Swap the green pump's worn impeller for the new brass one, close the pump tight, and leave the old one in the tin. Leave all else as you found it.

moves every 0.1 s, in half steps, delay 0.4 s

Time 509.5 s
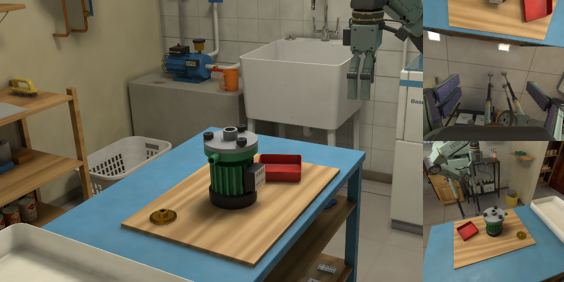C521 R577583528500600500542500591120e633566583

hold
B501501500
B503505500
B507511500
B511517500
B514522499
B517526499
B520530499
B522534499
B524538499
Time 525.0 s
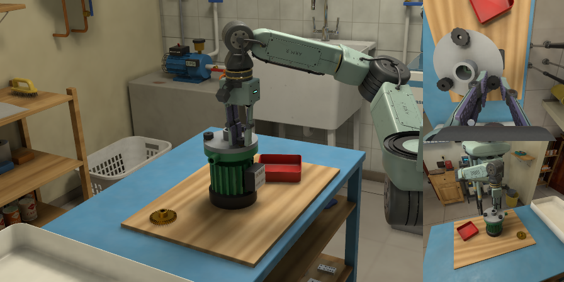C521 R511616554500600500588500452024e595586554

R500498498500388500511e500500500
R500498498500428500500
hold
R500500502500496500500
R500500502500508500500
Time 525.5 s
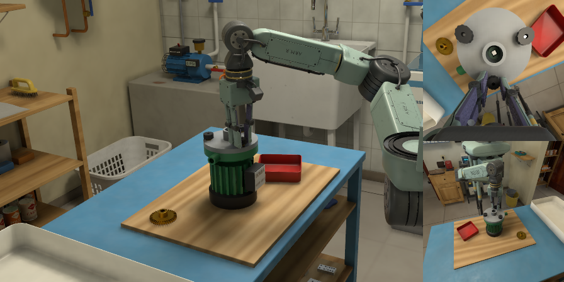C521 R510616554500600500581500558024e596585554

R500500500500550500500
R500500500500594500500e512462482
R500500500500618500500
R500500500500620500500e509474487
R500500500500622500500e506486492
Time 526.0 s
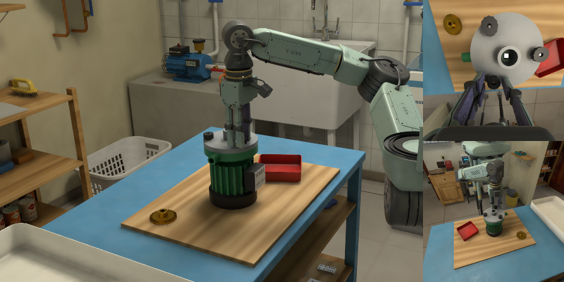C521 R510616554500600500560500580035e595586554

R500500500500620502500e502500500
R500500500500622500500e504498499
R500500500498620500500e500500500
R500500500500618500500e499508504
R500500500500622500500e500504502
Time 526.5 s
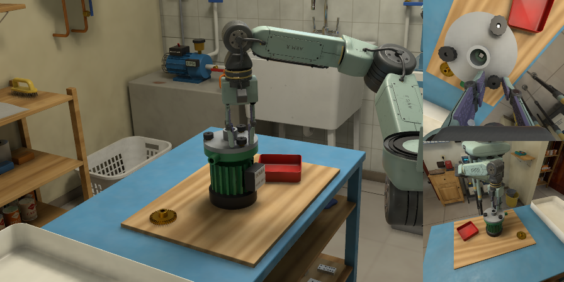C521 R510616553500600500600500492035e597578550

R500500500500620500500e500502502
R500500500500620500500e502500500
R500500500500620500500e502500500
R500500500500620500500e502500500
R500500500500620500500e501496498
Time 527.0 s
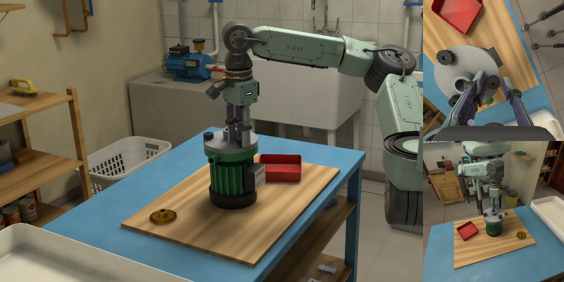C521 R510616553500600500536500407035e597579551

R500500500500622500500e500502500
R500500500500622500500e501496498
R500500500500620500500e500500500
R500500500500622500500e500500500
R500500500500620500500e500500500
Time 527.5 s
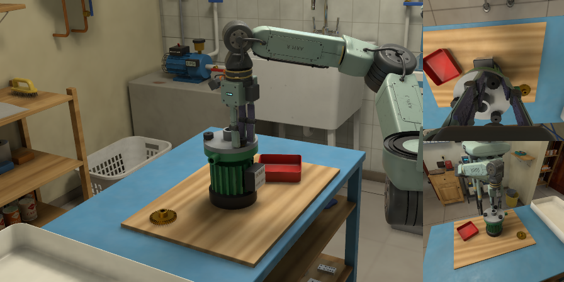C521 R510616553500600500432500427035e598578551

R500500500500620500500e499506504
R500500500500612500485
R500500500500572500500e503490495
hold
hold
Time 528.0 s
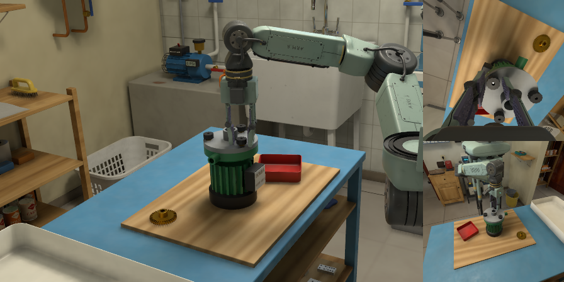C521 R510616554500600500404500530035e598578550

hold
hold
R500502500500492500495
R500502500500450500500
R500502500500406500500
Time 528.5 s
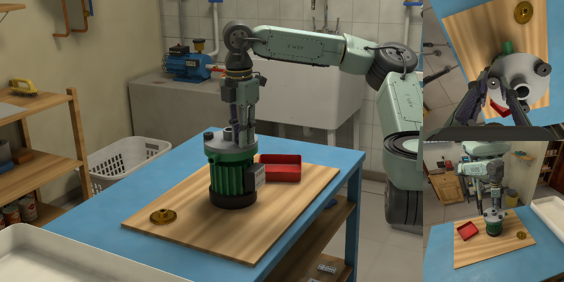C521 R510616554500600500433500575024e598577550

R500500500500384500500
R500500500500380500500
R500500500500380500500e494518508
R500500500500380500500e500496498
R500500500500378500500e500498498
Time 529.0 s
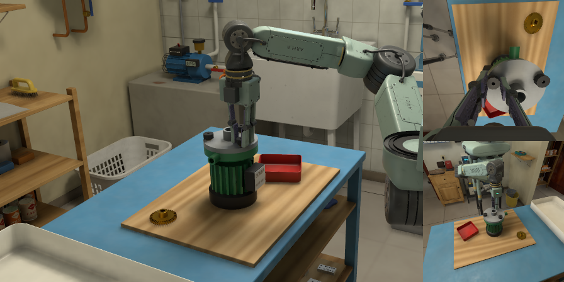C521 R510616554500600500417500556024e597581552

R500500500500380500500e500500500
R500500500500382500500e499504502
R500500500502380500500e501494498
R498500500502380500500e498504500
R498500500500380500500e500500500
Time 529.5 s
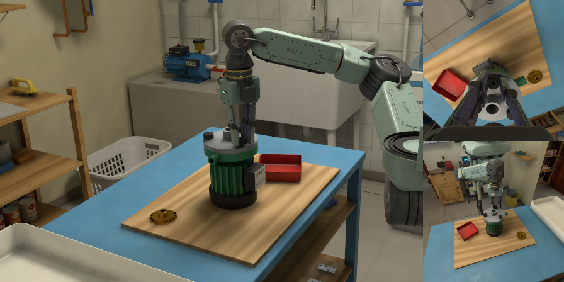C521 R510616553500600500420500440024e596585554

R498500500500378500500e500504502
R498500500500378500500e504498499
R498500500500378500500e500506502
R498500500500380500500e502500500
R498500499500378500500e501496498
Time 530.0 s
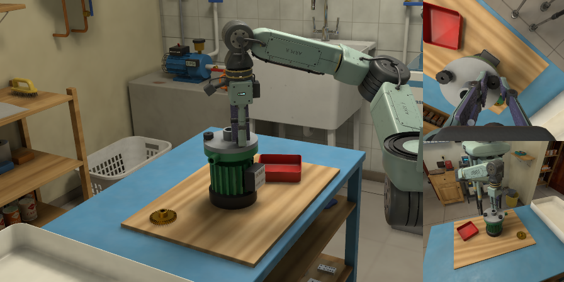C521 R511616554500600500507500400024e595585554

R498500499500380500500e502498500
R498500499500378500500e498500500
R500500498500378500500e502504501
R500500498500378500500e501496498
R500500498500388500511e500498500
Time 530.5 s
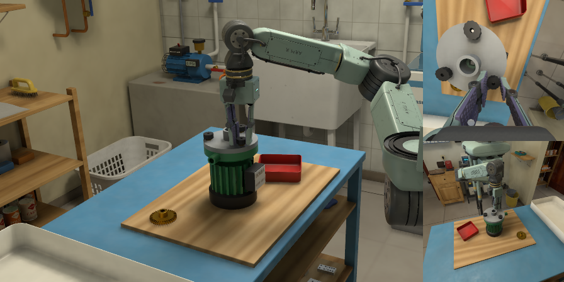C521 R511616554500600500596500473024e595585554

R500500498500430500500
hold
R500500500500496500500
hold
hold
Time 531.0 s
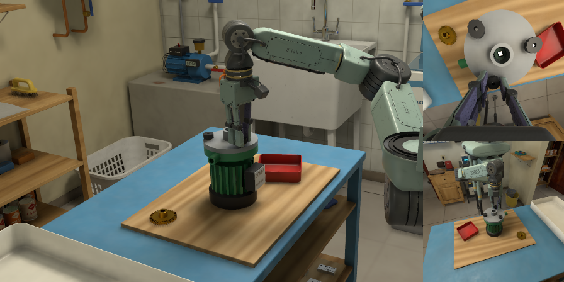C521 R510616554500600500568500573024e596585554

hold
hold
R500500500500550498500
R500500500500600498500
R500500500500622500500e515454478
R500500500500620500500e510468483
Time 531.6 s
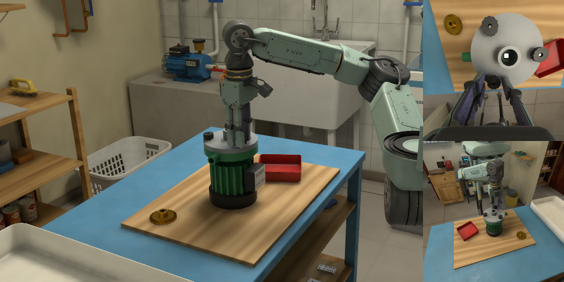C521 R510616553499600500559500581035e595586554

R500500500500620500500e506484490
R500500500500620502500e502500500
R500500502500620500500e502498500
R500500500500620500500e500502502
R500500500500620500500e499510504
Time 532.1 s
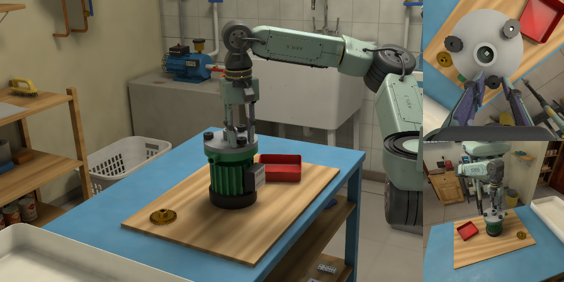C521 R510616553501600500599499514035e597578551

R500500500500622500500e500502500
R500500500500622500500e500502500
R500500500500620500500e502498500
R500500500500620500500e500500500
R500500500500620500500e500500500
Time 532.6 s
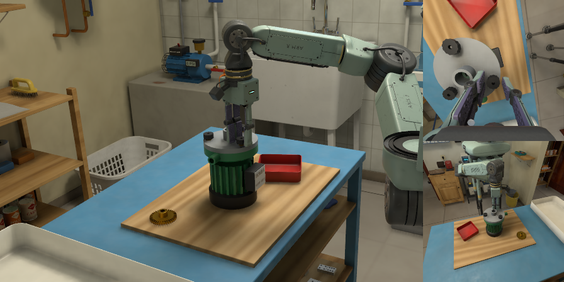C521 R510616553500600500556500417035e597579551

R500500500500622500500e501496498
R500500500500622500500e500500500
R500500500500620500500e500498500
R500500500500618500500e498500500
R500500500500620500500e497508505
